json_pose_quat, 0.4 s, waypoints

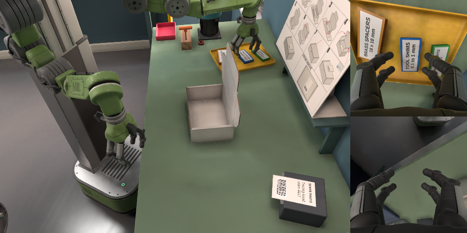R 468 -280 941, 7 0 -100, -1 100 0, 60, tips 18 -38 147, 18 38 146, -18 38 147, -18 -38 147. L 572 492 866, 0 -1 -100, 67 74 -1, 65, tips 19 41 147, 18 -40 147, -18 -40 147, -18 40 147. Base. Camera 897 -643 1633, -39 58 -72, 87 49 -8
{"right": {"position": [0.468, -0.280, 0.941], "rotation": [0.035, -0.004, 0.999, -0.001], "gripper": 0.060, "thumb": [0.018, -0.038, 0.147], "index": [0.018, 0.038, 0.146], "middle": [-0.018, 0.038, 0.147], "ring": [-0.018, -0.038, 0.147]}, "left": {"position": [0.572, 0.492, 0.866], "rotation": [0.000, -0.359, -0.933, 0.004], "gripper": 0.065, "thumb": [0.019, 0.041, 0.147], "index": [0.018, -0.040, 0.147], "middle": [-0.018, -0.040, 0.147], "ring": [-0.018, 0.040, 0.147]}, "base": [0.000, 0.000, 0.000]}

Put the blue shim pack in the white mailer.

{"right": {"thumb": [0.018, -0.037, 0.146], "ring": [-0.018, -0.037, 0.147]}, "left": {"position": [0.570, 0.490, 0.837], "rotation": [-0.001, -0.359, -0.933, 0.001], "gripper": 0.066, "middle": [-0.018, -0.040, 0.146]}}
